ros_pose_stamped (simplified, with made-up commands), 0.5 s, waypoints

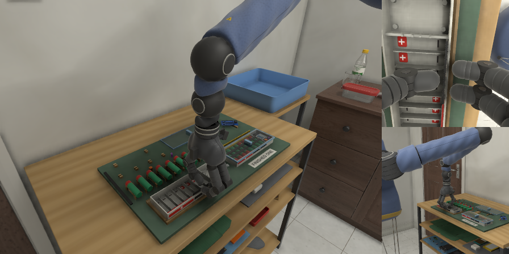R 608 -66 43, 0 0 -100, -100 5 0, 12, tips 0 -18 158, 15 17 160, -15 17 160. Base. Camera 288 308 520, 61 -61 -50, -70 -71 1
pose: {position: {x: 0.6076, y: -0.0656, z: 0.0433}, orientation: {x: 0.690, y: -0.724, z: 0.002, w: 0.000}}
gripper: {position: 0.0123}
thumb: {thumb_x: 0.0000, thumb_y: -0.0182, thumb_z: 0.1584}
index: {index_x: 0.0152, index_y: 0.0166, index_z: 0.1601}
middle: {middle_x: -0.0152, middle_y: 0.0166, middle_z: 0.1600}
base: {forward: 0.0000, left: 0.0000, turn_left: 0.000}

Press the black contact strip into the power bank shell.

pose: {position: {x: 0.5977, y: -0.0659, z: 0.0501}, orientation: {x: 0.692, y: -0.722, z: 0.000, w: 0.002}}
gripper: {position: 0.0122}
thumb: {thumb_x: 0.0000, thumb_y: -0.0180, thumb_z: 0.1584}
index: {index_x: 0.0152, index_y: 0.0162, index_z: 0.1600}
middle: {middle_x: -0.0152, middle_y: 0.0161, middle_z: 0.1600}
base: {forward: 0.0000, left: 0.0001, turn_left: 0.000}
